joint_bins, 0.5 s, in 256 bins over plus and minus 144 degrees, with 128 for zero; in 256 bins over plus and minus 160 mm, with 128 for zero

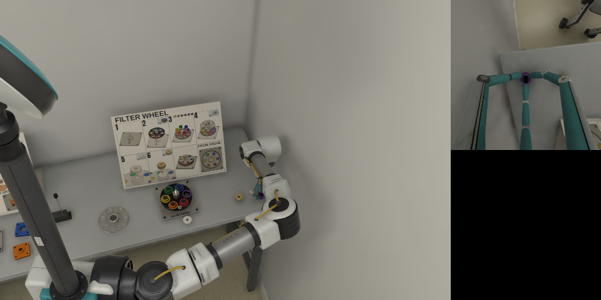R joints 105 59 -120 83 99 -71 -55, 608 -493 19, 1 0 -100, 24 97 0, 23, tips 0 -18 200, 15 9 200, -16 9 200. Torso joints 351. Base. Camera -454 -385 1531, 64 3 -76, 8 -100 4

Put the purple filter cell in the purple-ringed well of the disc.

131 128 129 131 128 124 130 9 128 133 127 123 125 126 134 126 127 129 128 128 128
